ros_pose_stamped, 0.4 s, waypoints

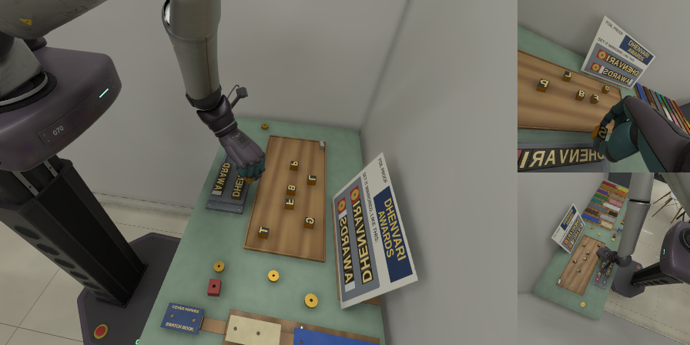R 424 167 91, 0 0 -100, 92 -39 0, 11, tips 15 28 124, 15 64 125, 7 44 65, -10 41 58, -21 40 53. Base. Camera 546 -294 610, -14 67 -73, 98 22 1
pose: {position: {x: 0.4242, y: 0.1669, z: 0.0912}, orientation: {x: 0.832, y: 0.554, z: -0.001, w: 0.001}}
gripper: {position: 0.0106}
thumb: {thumb_x: 0.0151, thumb_y: 0.0284, thumb_z: 0.1239}
index: {index_x: 0.0153, index_y: 0.0642, index_z: 0.1253}
middle: {middle_x: 0.0068, middle_y: 0.0439, middle_z: 0.0653}
ring: {ring_x: -0.0097, ring_y: 0.0414, ring_z: 0.0581}
little: {little_x: -0.0212, little_y: 0.0403, little_z: 0.0530}
base: {forward: 0.0000, left: 0.0000, turn_left: 0.000}

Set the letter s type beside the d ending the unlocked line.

pose: {position: {x: 0.3479, y: 0.2450, z: 0.0821}, orientation: {x: 0.712, y: 0.702, z: -0.002, w: 0.002}}
gripper: {position: 0.0000}
thumb: {thumb_x: 0.0159, thumb_y: 0.0359, thumb_z: 0.1222}
index: {index_x: 0.0162, index_y: 0.0574, index_z: 0.1235}
middle: {middle_x: 0.0068, middle_y: 0.0447, middle_z: 0.0649}
ring: {ring_x: -0.0098, ring_y: 0.0415, ring_z: 0.0578}
little: {little_x: -0.0206, little_y: 0.0401, little_z: 0.0532}
